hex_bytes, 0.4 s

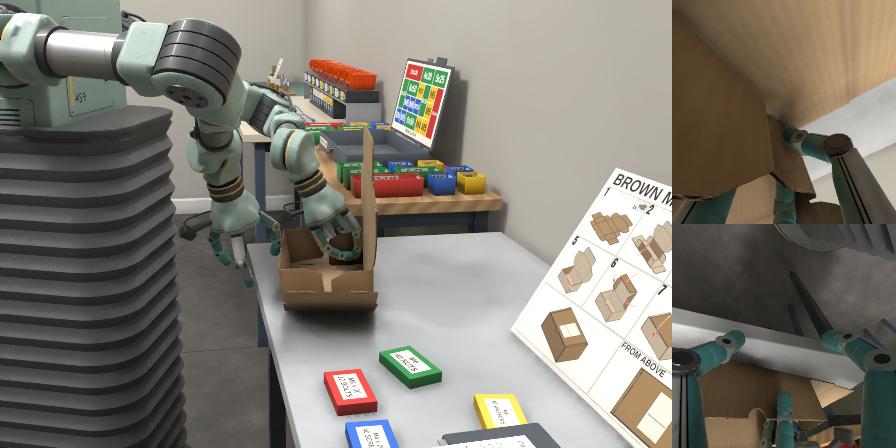R -150 433 1174, 20 94 28, -8 -27 96, 88, tips 0 -53 147, 45 26 147, -45 27 146. L 36 451 1284, 48 88 4, -3 -3 100, 0, tips 0 7 145, 0 -5 143, -9 -4 145. Base. Camera 478, 1 29 96, 100 -2 0

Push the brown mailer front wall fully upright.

7638018188008008005F78008008008008008007EC7F97FE7FC7FF80C81C5F27F2C6D800800800800800800800800800800800800
